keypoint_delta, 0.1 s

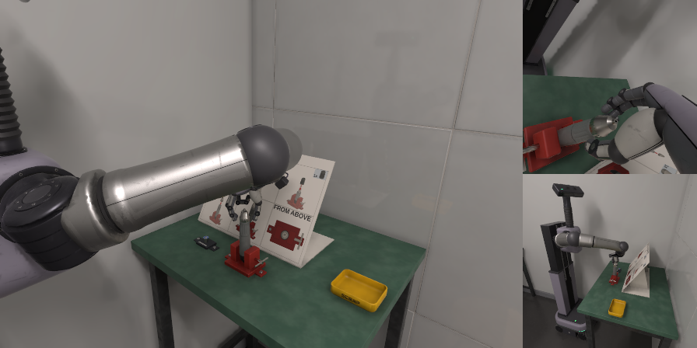R -39 362 722, 0 100 0, -99 0 11, 37, tips 13 14 104, 20 64 105, 5 64 105, -9 34 55. Camera 509, 0 32 95, 100 -1 0

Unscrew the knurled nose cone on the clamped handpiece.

R500502499489500501509500498t500504500i500496500m500496500r500500501
